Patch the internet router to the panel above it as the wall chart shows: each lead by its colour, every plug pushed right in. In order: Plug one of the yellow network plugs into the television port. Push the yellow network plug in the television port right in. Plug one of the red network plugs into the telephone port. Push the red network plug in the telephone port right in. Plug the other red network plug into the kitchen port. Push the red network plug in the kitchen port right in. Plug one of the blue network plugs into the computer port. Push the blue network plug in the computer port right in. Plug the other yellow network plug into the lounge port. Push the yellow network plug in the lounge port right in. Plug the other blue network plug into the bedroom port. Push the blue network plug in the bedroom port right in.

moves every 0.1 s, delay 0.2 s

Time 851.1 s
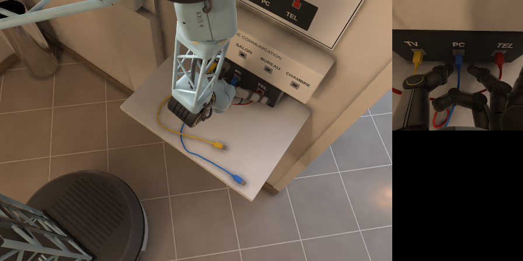C565 R532707386546562563579504438024t500481676i530625657m500529678r470474620e499549331

Rt500511499m500490500
Rt500511498m500484495
Rm500484495
Rm500484494
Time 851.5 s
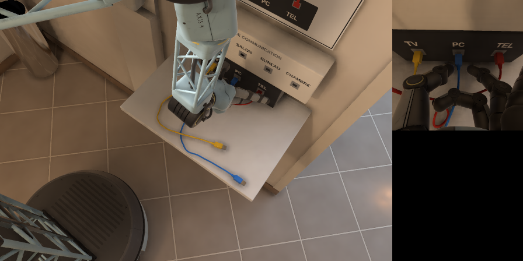C565 R532707386546562563579504438017t500485675i530625657m500525678r470474620e499549331

Rt500505498m500486495
Rt500507498m500485494
Rt500509496
Rt500511494
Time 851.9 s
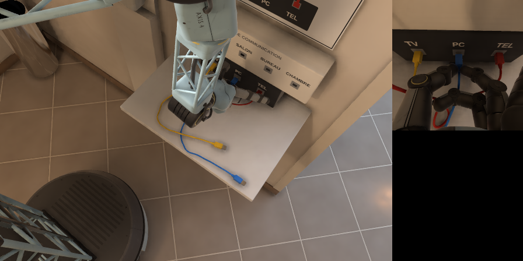C565 R532707386546562563579504438001t500489675i530625657m500513674r470474620e499549331

Rt500508496
Rt500507497
hold
hold
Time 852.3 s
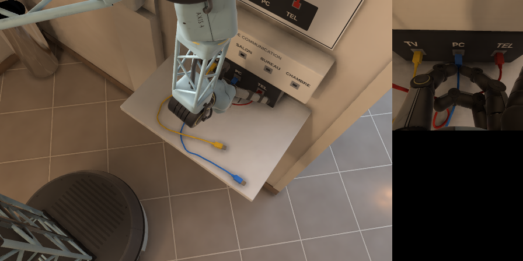C565 R532707386546562563579504438001t500488675i530625657m500512674r470474620e499549331

R502500504
R504500507
R506499509e498501509
R506499509e498500508
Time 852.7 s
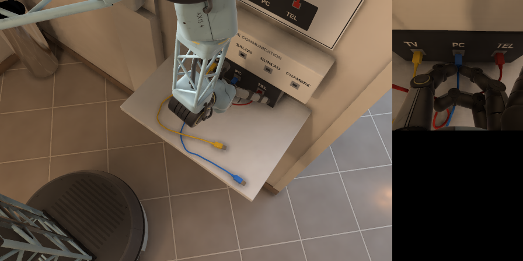C565 R532708386546563563579504438001t500488675i530625657m500512674r470474620e498549332

R506499508
R503499505
R501499501
R499500499
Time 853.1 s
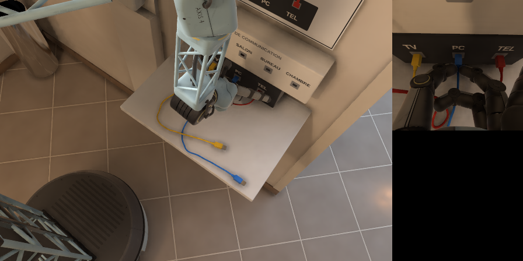C565 R533707387546563563579504438001t500488675i530625657m500512674r470474620e498549333

R499500499
hold
R500500501
hold
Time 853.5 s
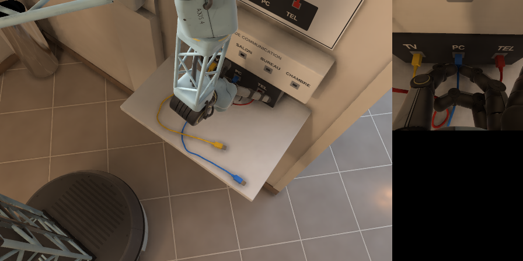C565 R533707387546562563579504438001t500488675i530625657m500512674r470474620e498549333

hold
Rt500488500m500507498
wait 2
Rm500511502
Rt500497500m500506504
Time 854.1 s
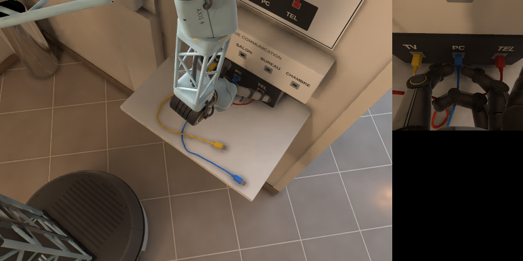C565 R533707387546562563579504438016t500478675i530625657m500518672r470474620e498549333

Rm500501503
Rm500498503
Rm500499503
hold
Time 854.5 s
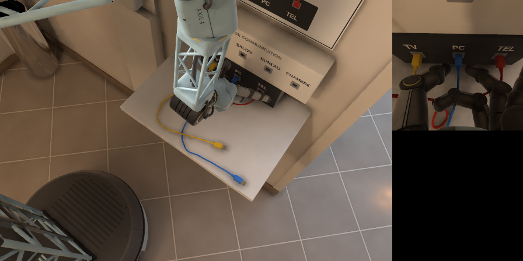C565 R533707387546562563579504438023t500475676i530625656m500522676r470474620e498549333

hold
R502490493500503500500
R504481486500507500500
R501478481500512500500
R495481479500516500500
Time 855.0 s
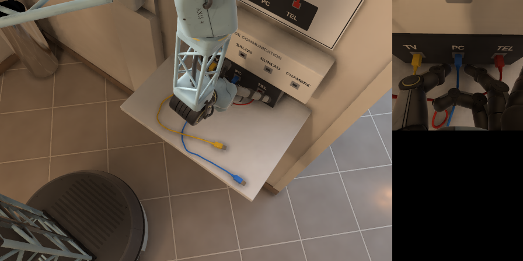C565 R533705385548562561577504436024t500475675i530625656m500523678r470474620e498545332

R491486480500517500500
R488490481500518500500
R486494481500518499500
R485497481500518499500
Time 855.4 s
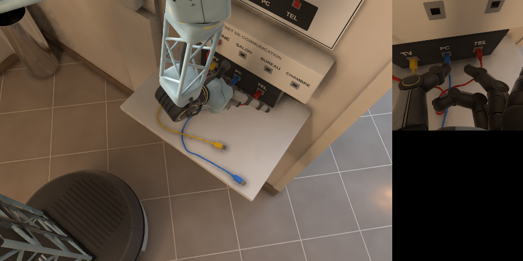C565 R531697376560563549560504420024t500475675i530625656m500523678r470474620e496539333

R484499480500518500500e498505512
R485500480499518500500e499504510
R485502480499518499500e500509509
R485504479500518499500
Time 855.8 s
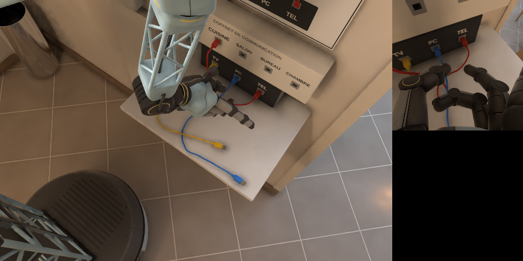C565 R524696367571563532537505407024t500475675i530625656m500523678r470474620e496540336

R485505480500518500500
R485506480499518500500
R487507481499518499500
R487508483500518499500
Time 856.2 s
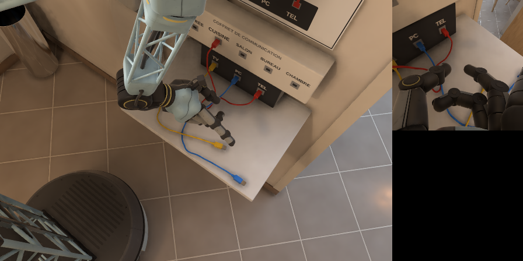C565 R518698358577563512512504401024t500475675i530625656m500523678r470474620e496545337

R488509483500518500500
R488510484499518500500
R489512485499518500500
R491513488499517500500
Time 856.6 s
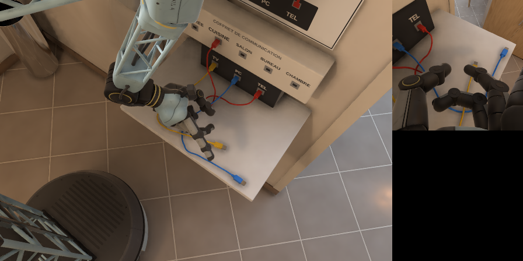C565 R512701350578563492486504401024t500475675i530625656m500523678r470474620e498552337

R493513491499514500500
R496512495500511500500
R498507498500506500500
R500502500
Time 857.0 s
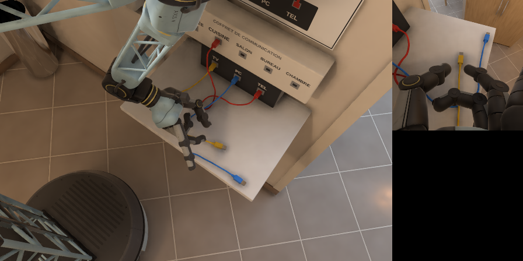C565 R508706345574562474464503407024t500475675i530625656m500523678r470474620e498559338

hold
hold
R517505494
R531511489
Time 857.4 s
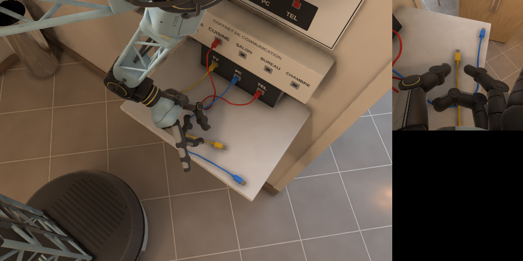C565 R508708345573562471461503408024t500475675i530625656m500523678r470474620e498560338

R528517489
R516519494
R506516498
R501512500
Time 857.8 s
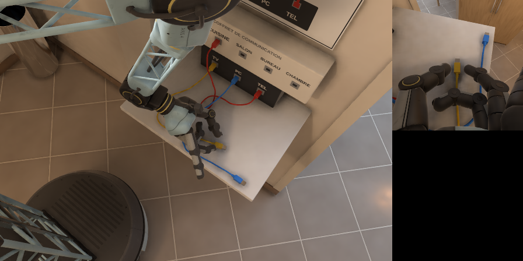C565 R518714340573562471461503408024t500475675i530625656m500523678r470474620e499563334

hold
hold
R500502501
hold
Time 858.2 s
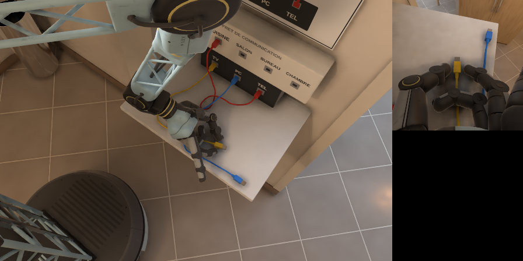C565 R519717340573562471461503408024t500475675i530625656m500522678r470474620e499566334

hold
R500500501
R500499501
R500499500
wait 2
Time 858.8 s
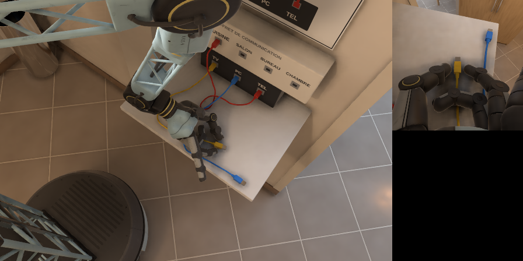C565 R519717340573562471461503408024t500475675i530625656m500523678r470474620e499566334

hold
Rt500502501m500495498
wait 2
Rt500503501m500495499
Rm500495499
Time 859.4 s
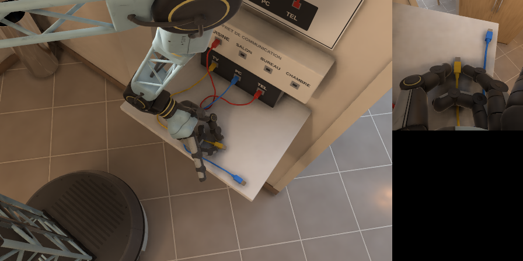C565 R519717340573562471461503408018t500477676i530625656m500519677r470474620e499565334

Rt500503500m500495498
Rt500504499m500495498
hold
Rt500504500m500495498
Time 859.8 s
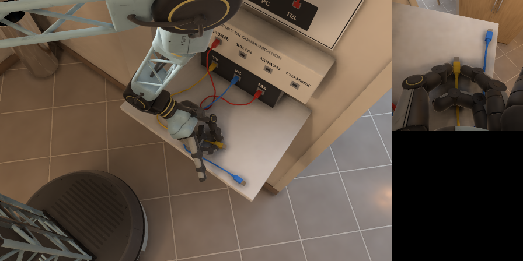C565 R519717340573562471461503408012t500479677i530625656m500514675r470474620e499565334

hold
hold
Rt500504499
Rt500505499
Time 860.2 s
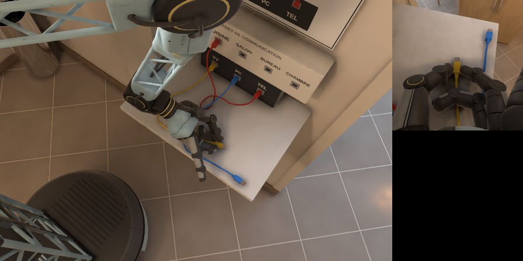C565 R519717340573562471461503408011t500480677i530625656m500514675r470474620e499565334

Rt500506498
Rt500507497
Rt500508497
Rt500508497
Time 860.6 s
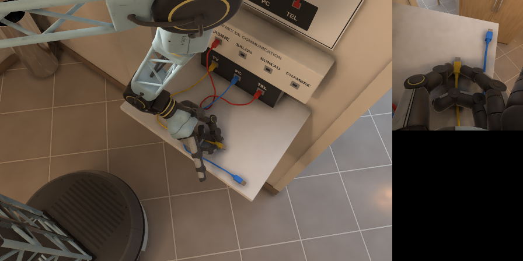C565 R519717340573562471461503408010t500481677i530625656m500515675r470474620e499565334

hold
hold
hold
hold
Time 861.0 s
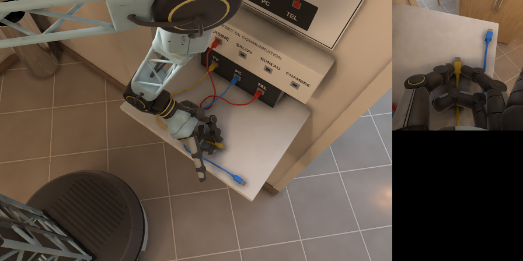C565 R519717340573562471461503408010t500482676i530625656m500516676r470474620e499566334

hold
R500503500
R500506500
R499506500
R499505500t500503499
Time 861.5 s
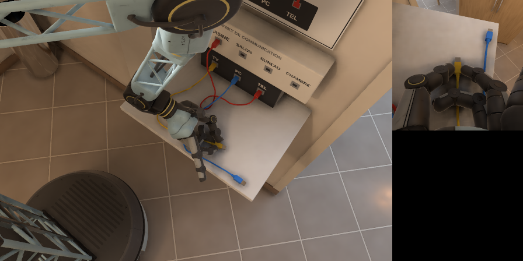C565 R519717340573562471461504408010t500483676i530625656m500516676r470474620e499566334

R499500500
R499493499
R499483498t500504499
R498477497
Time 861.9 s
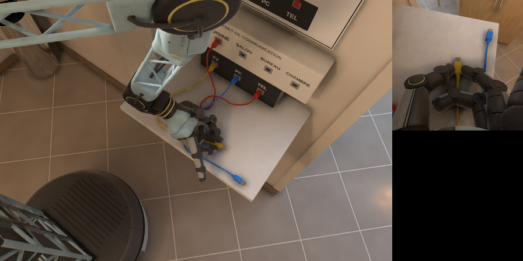C565 R519717340573562471461504408010t500482676i530625656m500516676r470474620e499565334

R498485498
Rm500494498
R500500500
hold
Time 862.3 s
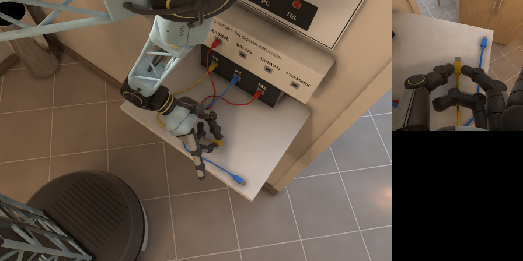C565 R518710339573562472461504408010t500482676i530625656m500516676r470474620e499559333

hold
hold
hold
R502494502500495500500
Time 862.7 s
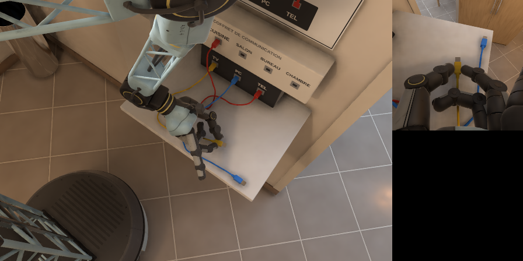C565 R518710339573562471461503408010t500482676i530625656m500516676r470474620e499559333

R504489505500490500500
R508488509500486500500
R512491511500483500500
R514493514500482500500
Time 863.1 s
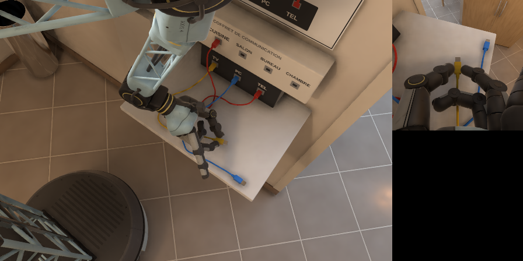C565 R520707341575562479470503405010t500482676i530625656m500516676r470474620e499554333

R514494514500482500500
R514495515501481501500
R515495515501481501500
R515496514500481500500
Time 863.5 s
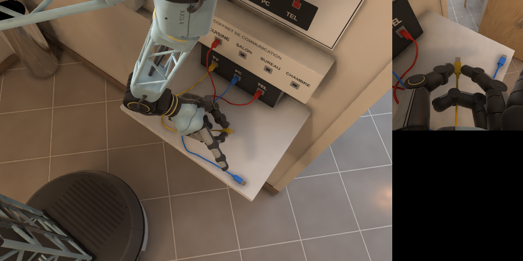C565 R526704348578562499496503400010t500482676i530625656m500516676r470474620e498549332

R516496515500481500500
R516495515501481500500
R515495515501481501500
R515496515500481501500
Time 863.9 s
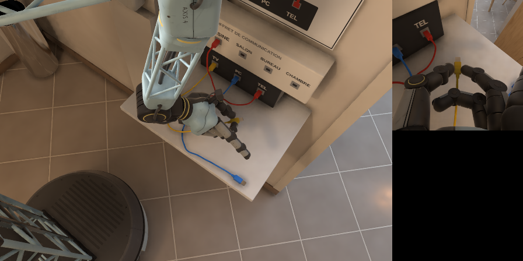C565 R533702355575563520524503403010t500482676i530625656m500516676r470474620e498545329

R516496515500481500500
R516495516501481500500
R516496515501481501500
R517497515500481501500
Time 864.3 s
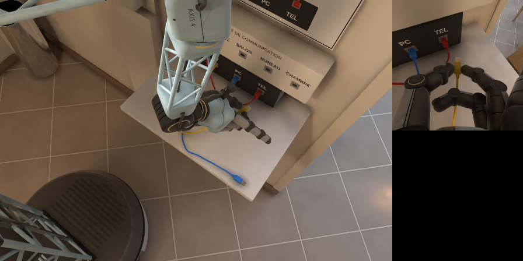C565 R539700362567563540550502413010t500482676i530625656m500516676r470474620e498542324

R517498516500482500500
R516499515500484500500
R514501513500487501500
R510504511500492501500
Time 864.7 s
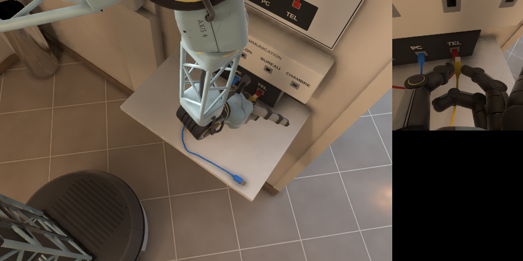C565 R546699369554563556571502430010t500482676i530625656m500516676r470474620e499541318

R506505508
R503503505
hold
hold
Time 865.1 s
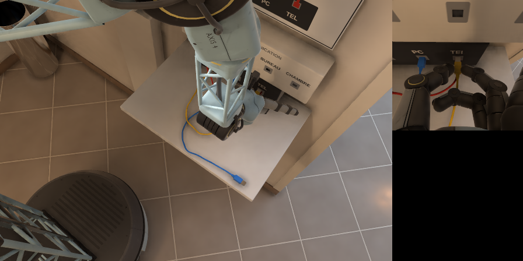C565 R550701373547564561578503437010t500482676i530625656m500516676r470474620e499544317

hold
R501502501501500500500
R502505503501499499500e501507502
R503506504501499499500e501508504
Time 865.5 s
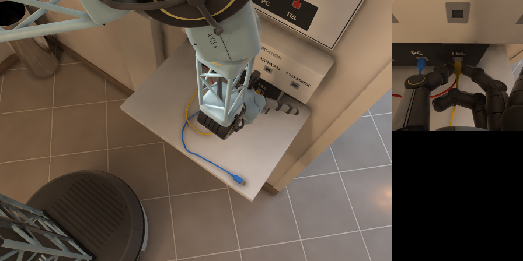C565 R550701373547564561577503437010t500482676i530625656m500516676r470474620e499544317

R502506505
R502506504502500499500t500504499i500503497
R502506504
R502505503501500499500
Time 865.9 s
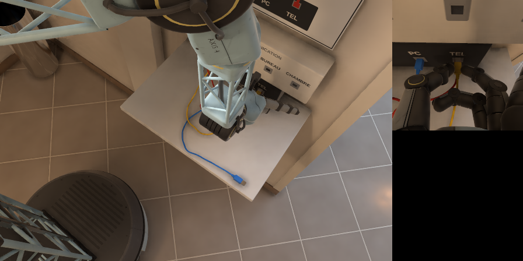C565 R551703374547562562578503438010t500482676i530625656m500516675r470474620e500548317

hold
hold
Rt500507499i500503497
R500501502
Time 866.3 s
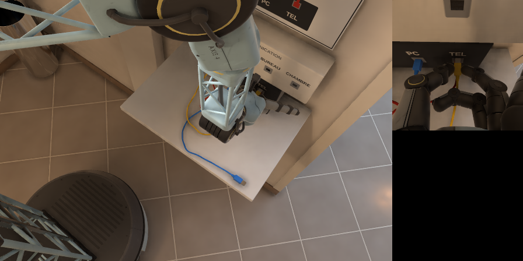C565 R552704375548561563578503438010t500482677i530627655m500516675r470474620e500549317

Ri500502498
Rt500508499
Rt500509498
Rt500510497
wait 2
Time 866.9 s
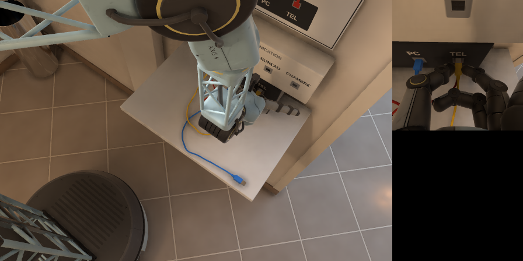C565 R551704375548561563578503438010t500484677i530629653m500518676r470474620e500549317

hold
R496490500
R490477499
R480467502499501500500
R472463507498501500500
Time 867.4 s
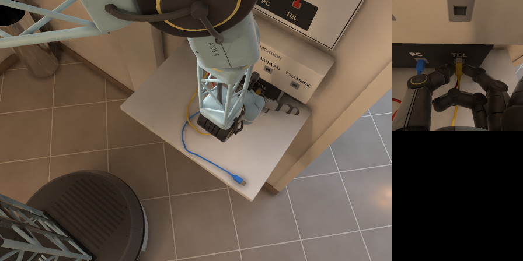C565 R550700375548561563578503438010t500485677i530629653m500519677r470474620e499544317

R468463514498500500500
R469465518498500501500e484460523
R474472519498500501500e486469521
R481480518e489478517
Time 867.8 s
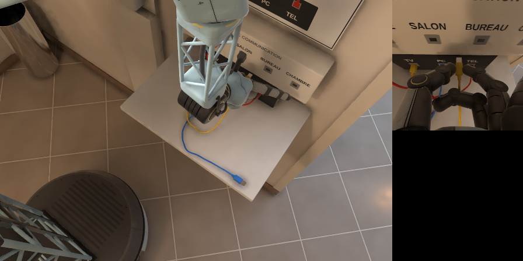C565 R537684380549563561577502436010t500485677i530629653m500519677r470474620e494527324

R490488515
R497494510
R500498506
R500499502
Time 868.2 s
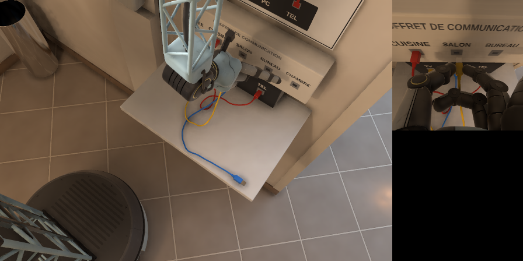C565 R532678386548563560577501437010t500485677i530629653m500519677r470474620e491520330

hold
hold
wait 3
R500499502499501499500
R501499504499502498500
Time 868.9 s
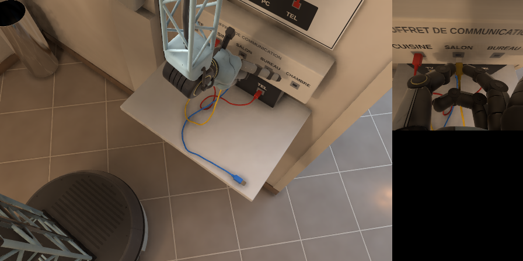C565 R532678387548563560577501437010t500485677i530629653m500519677r470474620e491520330

R501499505
R501500503
R502501502
R502502502
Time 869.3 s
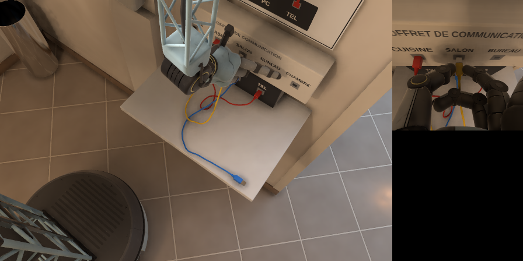C565 R533678389550563559576499435010t500486677i530629653m500519677r470474620e490520333

R502501504
R502500504
R503499504
R504499504
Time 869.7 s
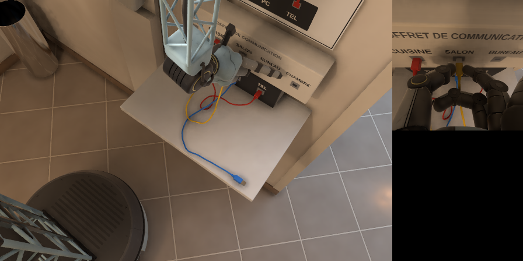C565 R534678390550563559576499435010t500486677i530629653m500519677r470474620e490520333

R503499504
hold
hold
hold
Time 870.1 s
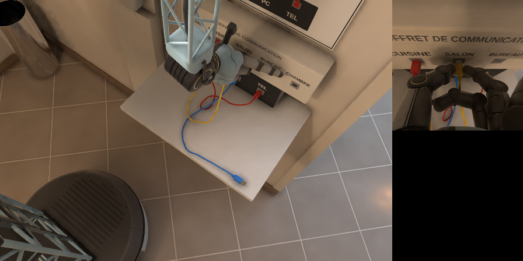C565 R534678390550563559576499435010t500486677i530629653m500519677r470474620e490520334

Rt500496498m500503499
hold
Rm500503499
Rt500494499m500504499
Rt500494501m500506501
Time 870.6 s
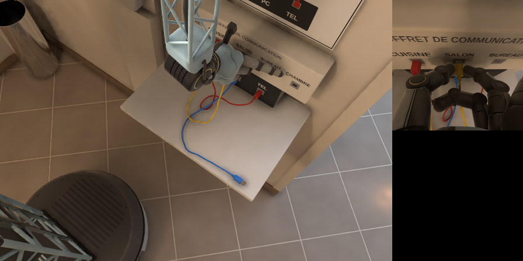C565 R535678391550563559576499435015t500483675i530629653m500521676r470474620e490520334

Rt500497501m500504502
Rm500501502
Rm500500501
Rt500501500m500500501
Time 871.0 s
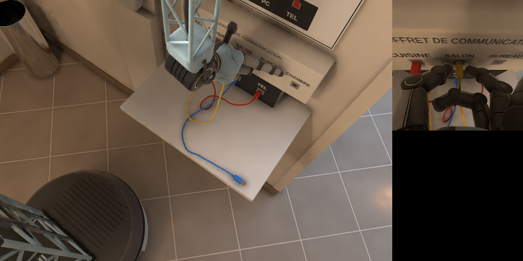C565 R535678391550563559576499435024t500478676i530629653m500526677r470474620e490520334

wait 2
Ri500497502
R499500499
R497499494501499501500i500498502
R495499489501498501500
R494500487502497501500
